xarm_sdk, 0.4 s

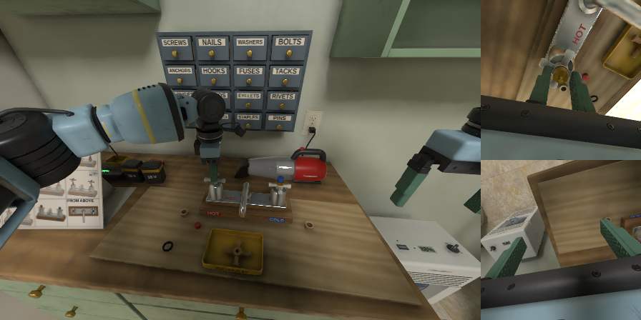R 425 -302 244, -1 0 -100, 0 100 0, 110. L 573 141 149, 0 1 -100, -98 -22 -1, 28. Base. Head 7 32. Camera 189 11 453, 84 11 -54, 12 -99 0
right.set_servo_cartesian([424.7, -301.8, 244.3, 179.9, -0.4, -179.8])
right.set_gripper_position(850)
left.set_servo_cartesian([573.0, 141.2, 148.6, -179.6, 0.6, -77.5])
left.set_gripper_position(214)
base.move(0.0, 0.0, 0.0)
head.move(7.2, 32.5)

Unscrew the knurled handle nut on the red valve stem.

right.set_servo_cartesian([424.6, -301.6, 244.3, 180.0, -0.3, -179.8])
left.set_servo_cartesian([573.5, 141.9, 148.4, -179.8, 0.5, -117.5])
left.set_gripper_position(267)
base.move(0.0, -0.2, 0.0)
head.move(7.2, 32.4)
